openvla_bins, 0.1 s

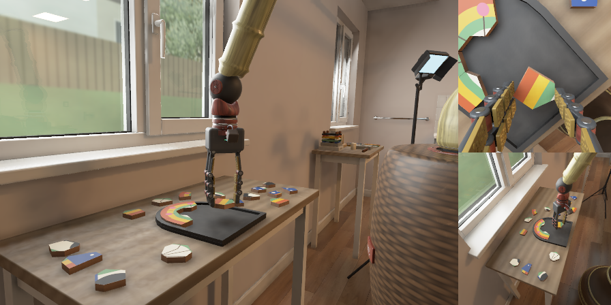R -14 114 797, -2 99 14, 96 -2 28, 55. Camera 289, 2 -99 -13

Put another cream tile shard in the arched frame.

121 129 120 129 92 123 96
